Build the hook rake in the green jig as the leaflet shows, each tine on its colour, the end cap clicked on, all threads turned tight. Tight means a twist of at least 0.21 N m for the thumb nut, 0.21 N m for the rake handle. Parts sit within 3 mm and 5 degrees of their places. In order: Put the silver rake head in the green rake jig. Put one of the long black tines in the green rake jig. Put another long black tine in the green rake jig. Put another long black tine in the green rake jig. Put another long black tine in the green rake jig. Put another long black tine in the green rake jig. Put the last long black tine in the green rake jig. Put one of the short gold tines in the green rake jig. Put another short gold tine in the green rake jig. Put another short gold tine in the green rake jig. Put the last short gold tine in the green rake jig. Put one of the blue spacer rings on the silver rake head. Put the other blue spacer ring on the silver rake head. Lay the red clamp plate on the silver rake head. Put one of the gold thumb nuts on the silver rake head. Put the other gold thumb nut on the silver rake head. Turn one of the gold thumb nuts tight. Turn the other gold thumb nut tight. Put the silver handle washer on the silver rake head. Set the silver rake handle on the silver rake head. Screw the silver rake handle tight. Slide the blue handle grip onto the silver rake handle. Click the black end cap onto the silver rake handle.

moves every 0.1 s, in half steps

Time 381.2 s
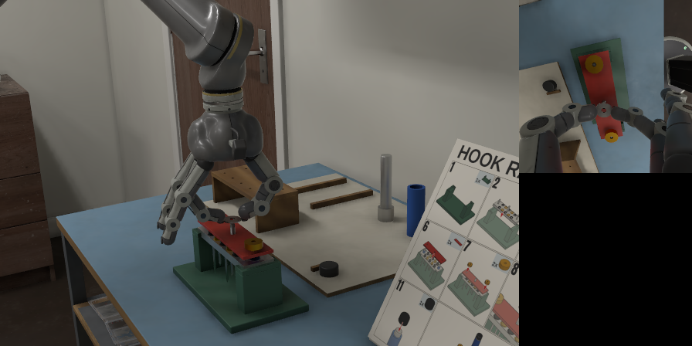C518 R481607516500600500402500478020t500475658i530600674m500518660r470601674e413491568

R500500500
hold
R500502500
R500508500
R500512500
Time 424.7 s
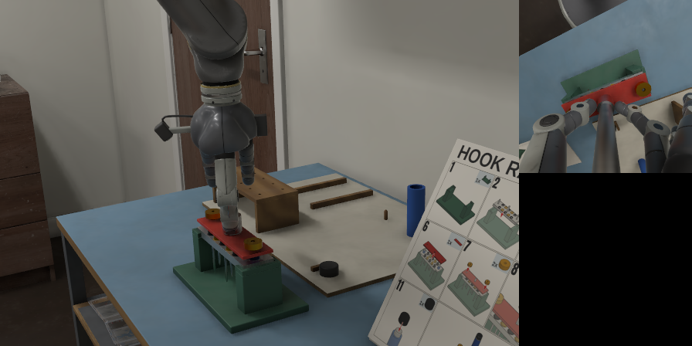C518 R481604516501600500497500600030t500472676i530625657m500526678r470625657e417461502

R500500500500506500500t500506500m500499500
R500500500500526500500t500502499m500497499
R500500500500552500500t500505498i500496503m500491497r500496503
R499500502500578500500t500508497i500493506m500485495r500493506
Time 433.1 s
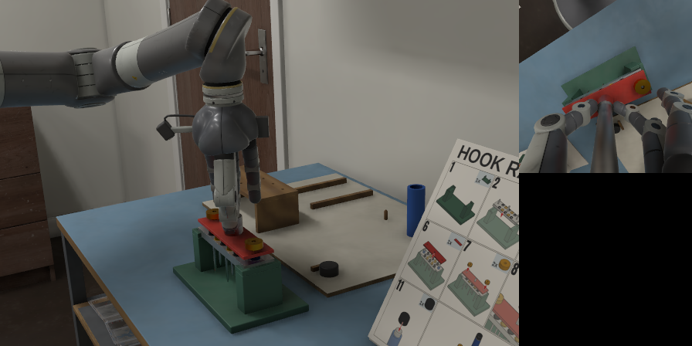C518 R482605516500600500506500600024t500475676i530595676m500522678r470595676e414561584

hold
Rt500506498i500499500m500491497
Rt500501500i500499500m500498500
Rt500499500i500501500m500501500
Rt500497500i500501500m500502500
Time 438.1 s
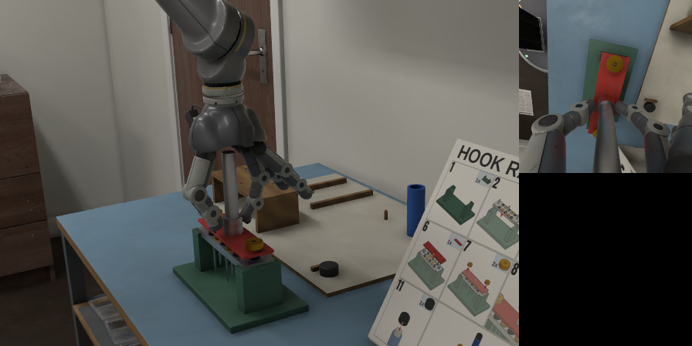C518 R481605516500600500582500557031t500472676i530625657m500526679r470625657e413472548

Rt500505500m500494499
Rt500505500m500499499
Rt500503499m500494498r500499501
Rt500510496i500495504m500481493r500495505
Rt500518493i500493506m500468487r500493506
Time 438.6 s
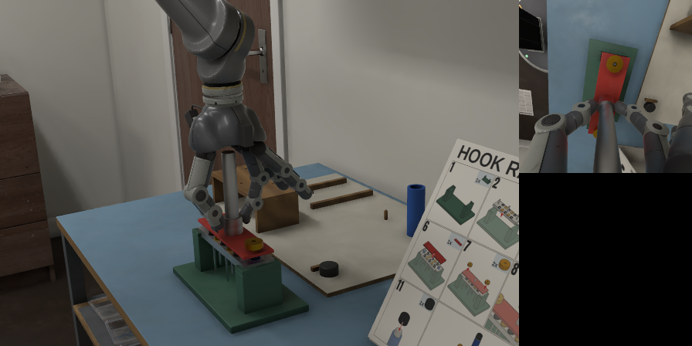C518 R481605516500600500582500557027t500475676i530624657m500525679r470624657e413472548

Rt500521491i500493506m500465484r500493506
Ri500492506r500492506
Rt500521491i500492506r500492506
Ri500492506r500492506
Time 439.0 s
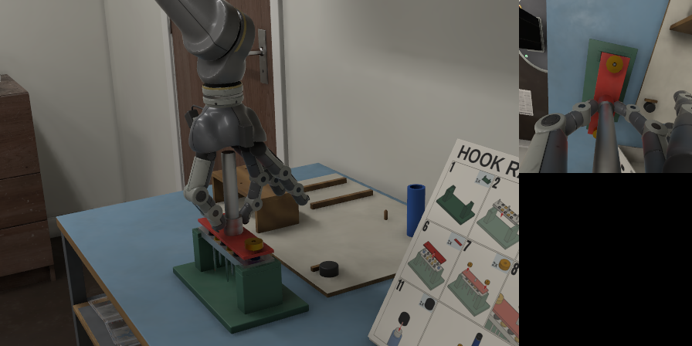C518 R481605516500600500582500557024t500476675i530614665m500523678r470614665e413472548

Ri500492505r500492505
R500498500500510500500i500492505r500492505
R500498500500532500500i500492505r500493504
R500498500499560502500i500492505r500493504e495524537
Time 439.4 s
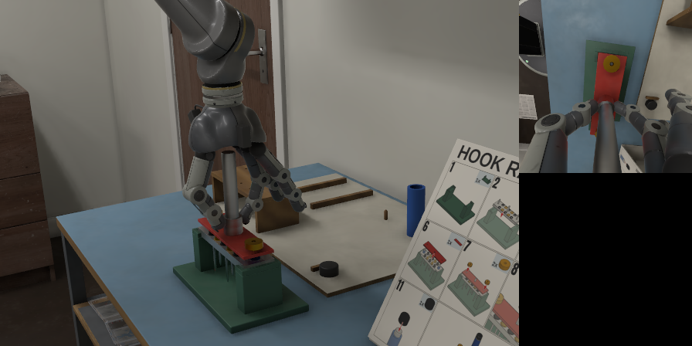C518 R481605516500600500588500548024t500476675i530605671m500523678r470605671e412473550

R500498500499586502500i500492504r500494503
R500498500500602500500e496542556
R500498497500606500500r500496502
R498498499500606500500i500497501r500496502e497552557
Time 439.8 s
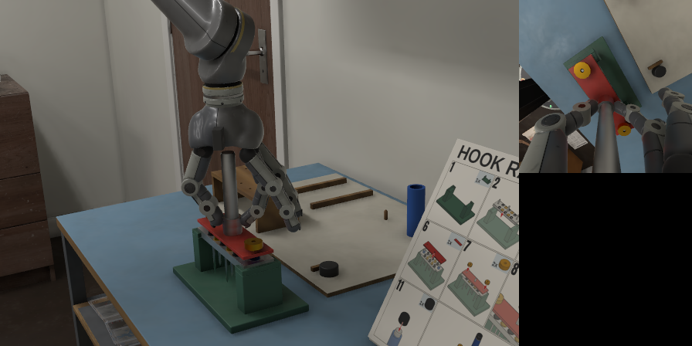C518 R481605516500600500599500486024t500476675i530597675m500523678r470600674e412482561

R498498499500608500500
R498498499500606500500
R498498499500600500500e499558543
R498498499500586500500
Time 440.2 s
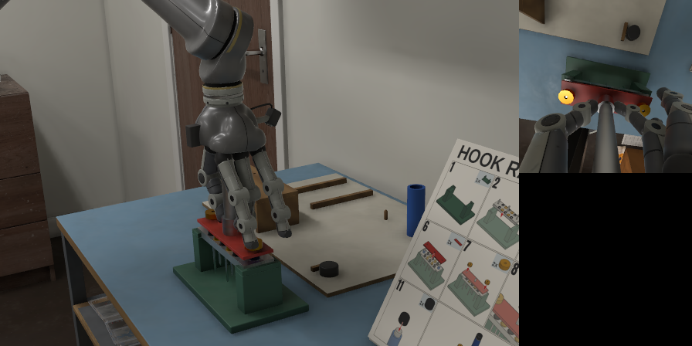C518 R482605516500600500550500413024t500476675i530595676m500523678r470596676e411495573

R498498499502558501500
R498498499502530501500
R498498499500512500500
hold
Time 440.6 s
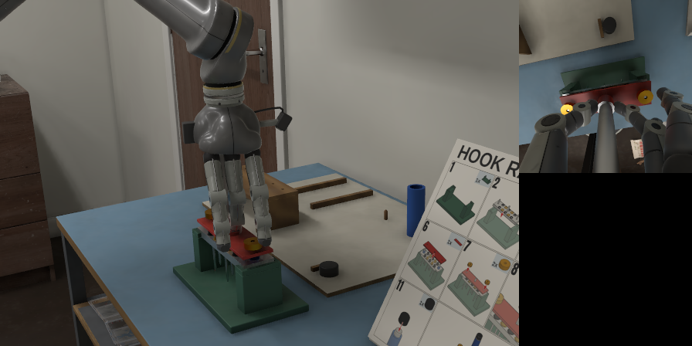C518 R482605516500600500522500402024t500476675i530595676m500523678r470596676e411500576

hold
R498498499502512501500
R498498499502526501500
R498498499500532500500
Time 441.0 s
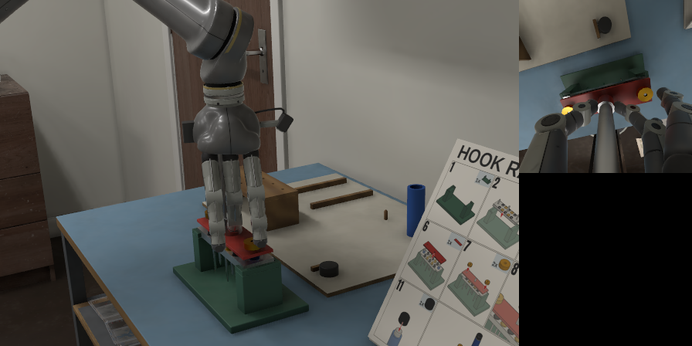C518 R482605516500600500516500401024t500476675i530595676m500523678r470596676e411501576

R498498499500532500500
R498498499500530500500e500524513
R498498499500530500500
R497498500500532500500
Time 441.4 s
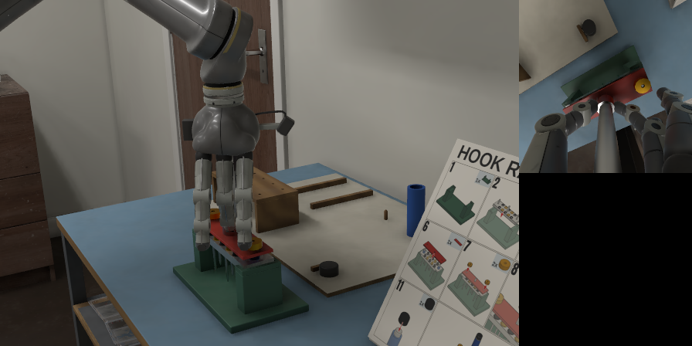C518 R482605516500600500489500401024t500476675i530595676m500523678r470596676e411506579

R497498500500532500500
R499498502500532500500
R499500502500532500500
R497498500502530501500
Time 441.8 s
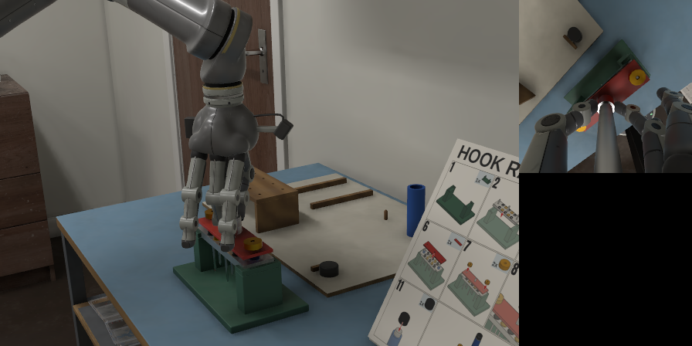C518 R482605516500600500464500407024t500476675i530595676m500523678r470596676e411510581

R498498499502530501500
R498498499500532500500
R498498499499532502500
R497498500500530500500e501526508
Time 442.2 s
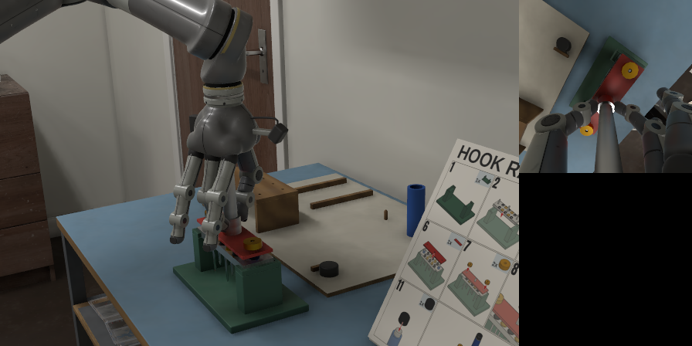C518 R482605516500600500443500418024t500476675i530595676m500523678r470596676e412514582

R498498499500530500500
R497498500500532500500
R497498500500532500500
R497498500500532500500
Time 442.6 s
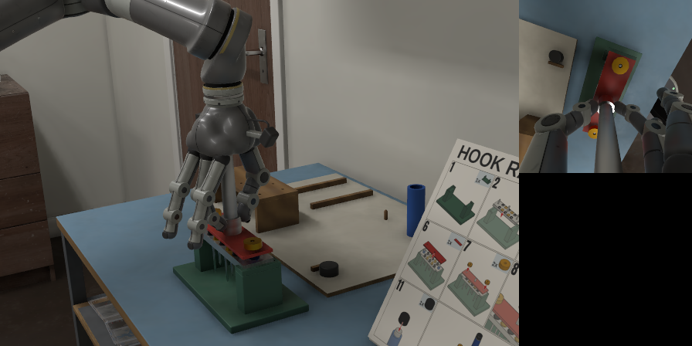C518 R482605516500600500427500432024t500476675i530595676m500523678r470596676e412519584

R499498502500532500500
R499498502500530500500
R499498502502530501500
R499498502502532501500
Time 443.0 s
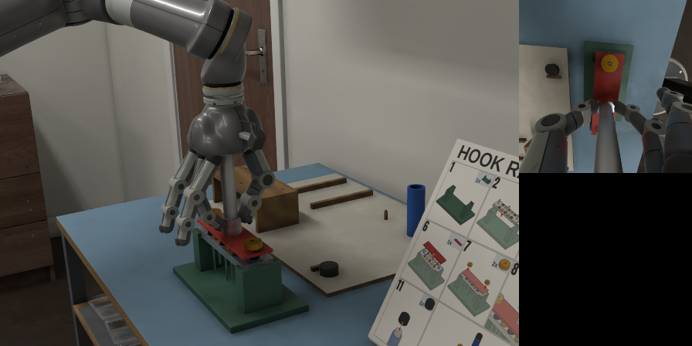C518 R482605516500600500411500454024t500476675i530595676m500523678r470596676e412523585

R499498502500532500500
R497498500500530500500
R499498502500530500500
R499498502500532500500
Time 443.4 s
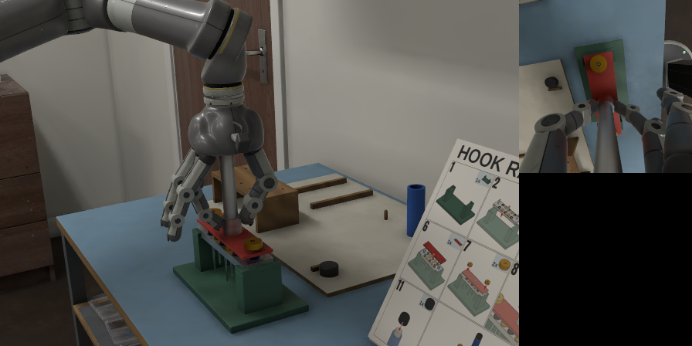C518 R482605516500600500403500474024t500476675i530595676m500523678r470596676e412527586

R499498502500532500500e503528503
R499498502500532500500
R499498502500532500500
R499498502501532498500
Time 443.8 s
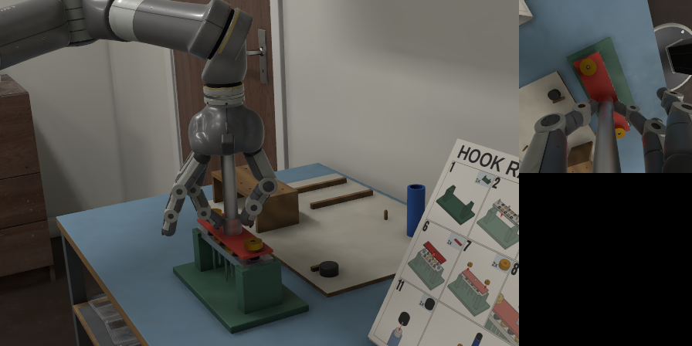C518 R482605516500600499400500500024t500475675i530595676m500523678r470596676e412533587

R499498502501532498500
R499498502500520500500
hold
hold
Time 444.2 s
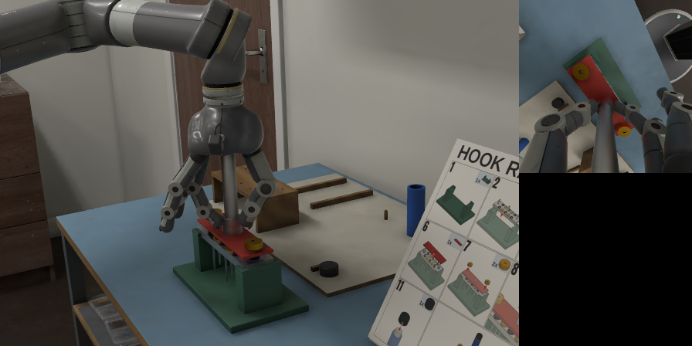C518 R481605516500600499401500515023t500476675i530595676m500522678r470596676e412536587

R501498506503512500500
R501498506503524500500
R501498506500528500500
R501498506500528500500
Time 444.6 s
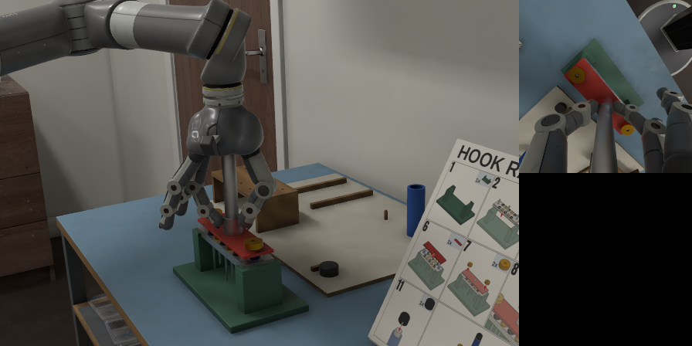C518 R481605516500600500404500526023t500476675i530595676m500522678r470596676e413538587

R501498506501528498500
R502498504501528498500
R500498503500528500500
R500498503500528500500m500469486r500498500
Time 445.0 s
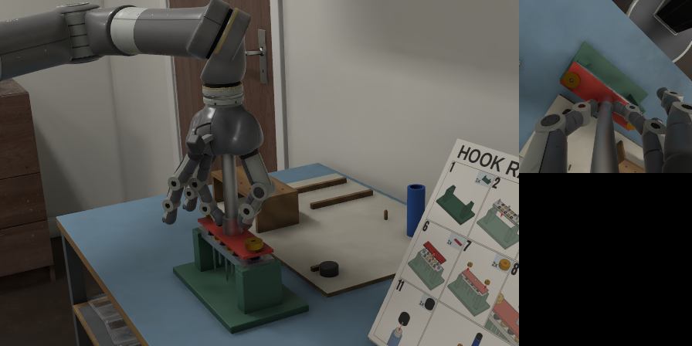C518 R481605516500600500412500548022t500476675i530595676m500521677r470596676e413541587

R500498503500528500500
R499498502500528500500
R500498500501528498500
R498498499501530498500
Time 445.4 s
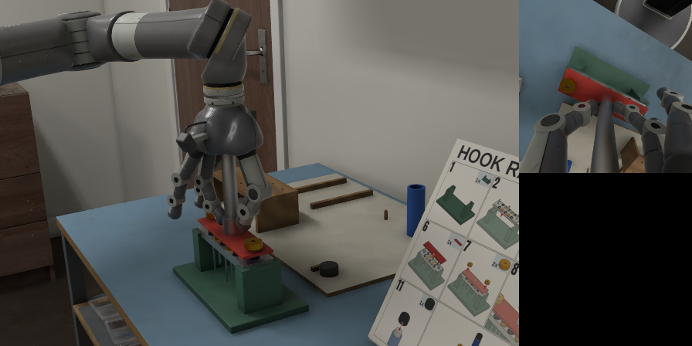C518 R482605516500600500424500564022t500476675i530595676m500521677r470594676e413545587

R498498499500530500500
R498498499500528500500
R498498499500522500500
R500500500500492500500
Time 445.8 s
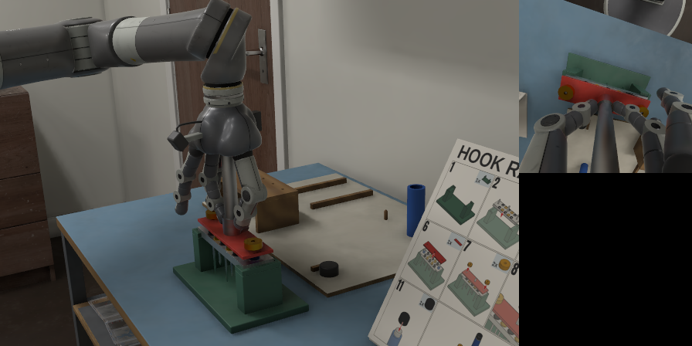C518 R482605517500600500435500576023t500475675i530595676m500522678r470594676e413547587

hold
hold
hold
hold
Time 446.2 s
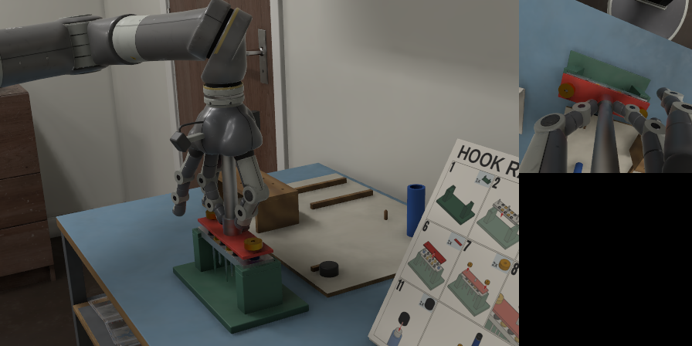C518 R482605516500600500431500572023t500475675i530595676m500521678r470594676e413546587

R500500500500518500500
R500500500500532500500
R500500500500536500500
R498500499500534500500
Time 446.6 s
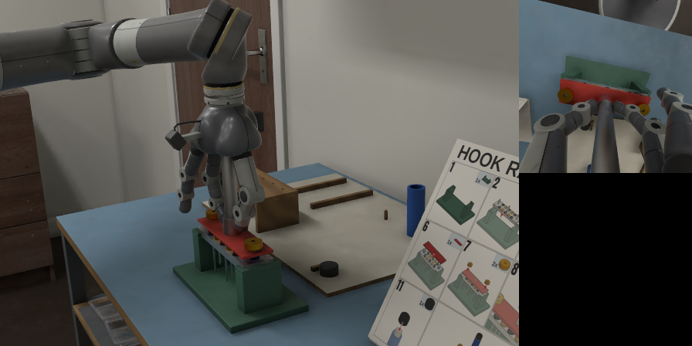C518 R482605517500600500445500583024t500475675i530595676m500522678r470594676e413549586

R497500497500522500500
hold
hold
R497500497499512502500
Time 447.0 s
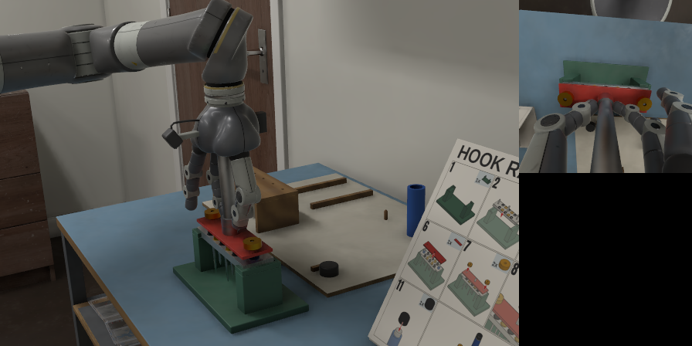C518 R482605517500600501453500588023t500475675i530595676m500521678r470594676e414550586

R497500497499522502500
R497502497500518500500
hold
hold
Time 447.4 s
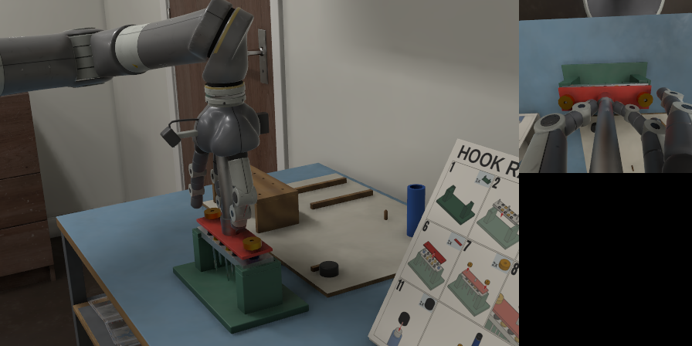C518 R482605517500600501462499593022t500476675i530595676m500521678r470594676e414552586

R496502499499512502500
R496502499499522502500
R494502498500516500500
hold
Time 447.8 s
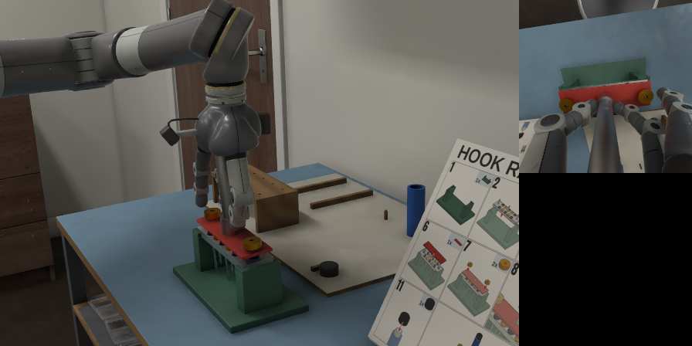C518 R482605517500600500471500596022t500476675i530595676m500521677r470594676e414554586

hold
R496502499499502502500
hold
R493502499500504500500
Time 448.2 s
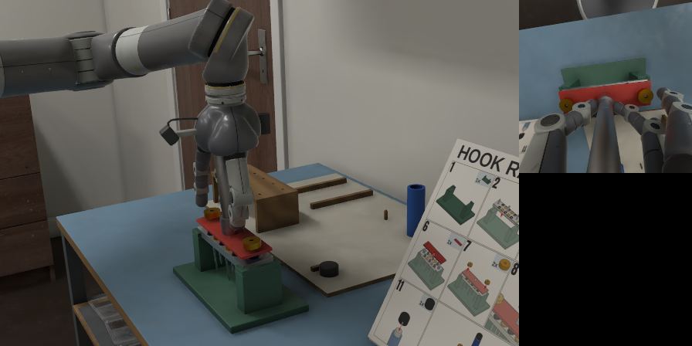C518 R482605517500600500471500596022t500476675i530595676m500521677r470594676e414554586

R493502499500514500500
R496502499499522502500
R496502499499518502500t500522491m500471487
hold
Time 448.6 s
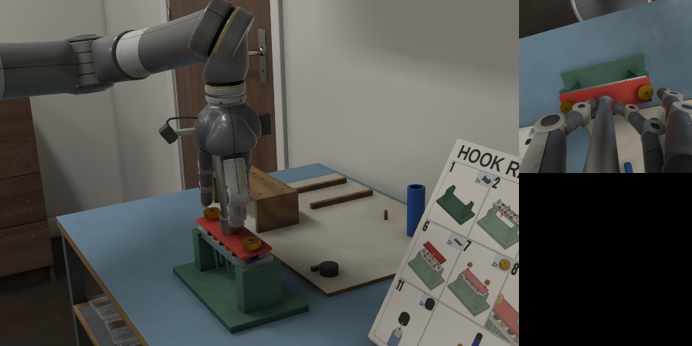C518 R482604516500600500481500598022t500476675i530595676m500520677r470594676e414555585

hold
R500500500500500500500
hold
hold
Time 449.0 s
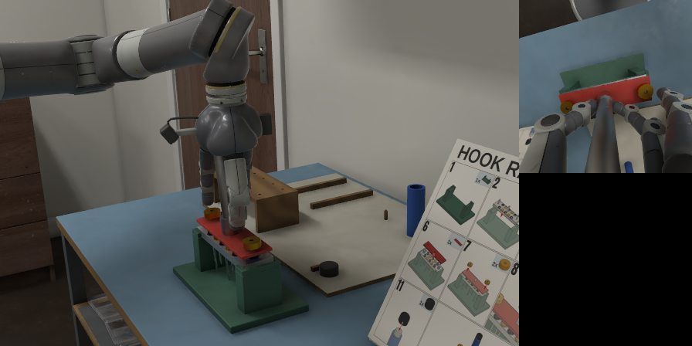C518 R483605517500600500481500598021t500476675i530595676m500521677r470594676e415555585

R496498499
R500500500500500500500
R500500500
hold
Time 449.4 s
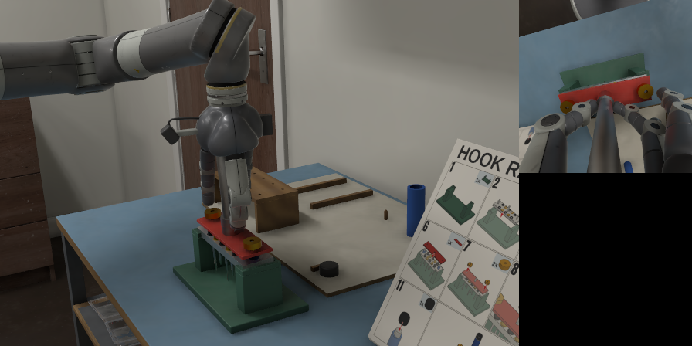C518 R483605517500600501480500598021t500476675i530595676m500521677r470594676e415555585

hold
Rt500521492m500472488
Rt500510496m500486495
Rt500499500m500499500
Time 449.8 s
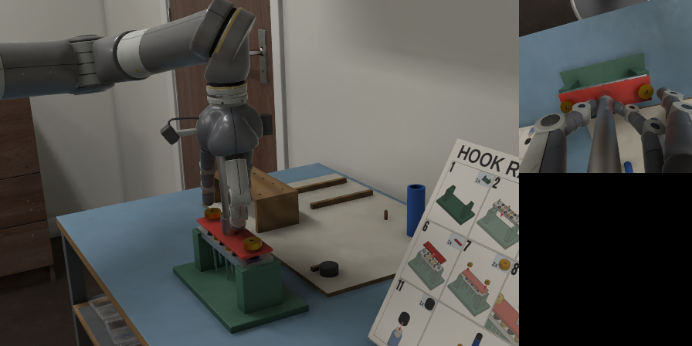C518 R483605517500600501480500598022t500476675i530595676m500521678r470594676e415555585

Rt500498500m500501500
Rt500497500m500502500
Rt500497500m500503500
Rt500494500i500510495m500507499r500510495
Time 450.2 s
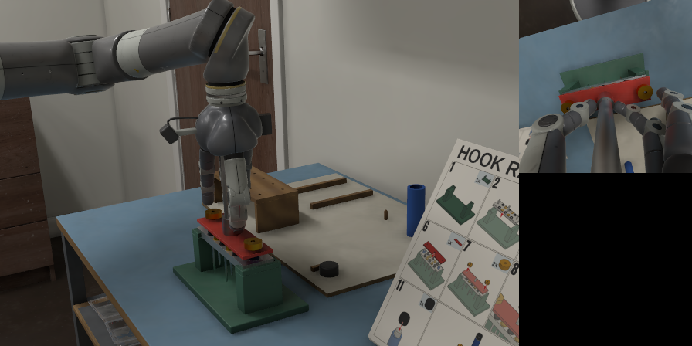C518 R483605517500600500481500598028t500472675i530595676m500524678r470594676e415555585

Ri500519489m500508499r500520489
Ri500520488m500505500r500518490
Ri500519487r500519487
Ri500513491r500513490
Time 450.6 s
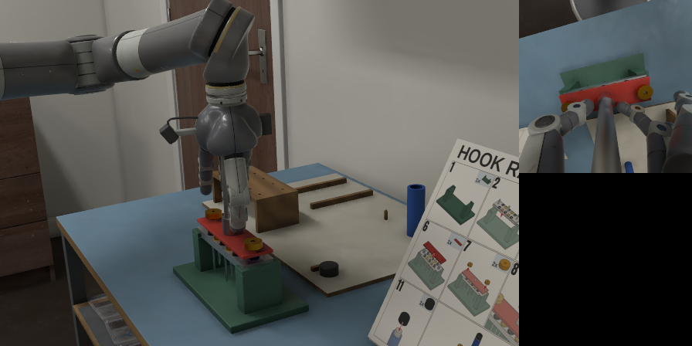C518 R483605517500600500481500598040t500468675i530618662m500531678r470616663e415555585

Ri500509493
Rr500505496
Rr500503498
hold
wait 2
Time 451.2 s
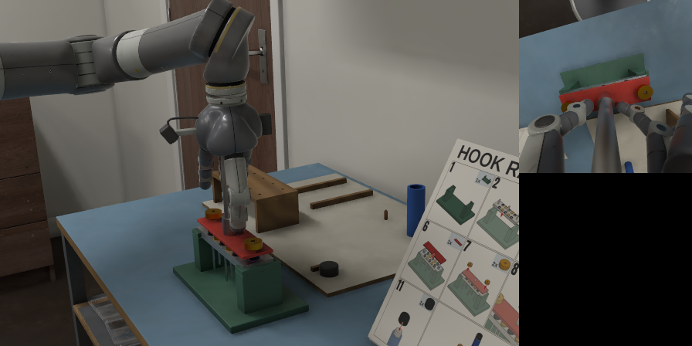C518 R483605517500600500481500598040t500467675i530624657m500531678r470624657e415555585

R500500500500498500500
R496500499500480500500
R492502501500454500500
R493502499500426500500
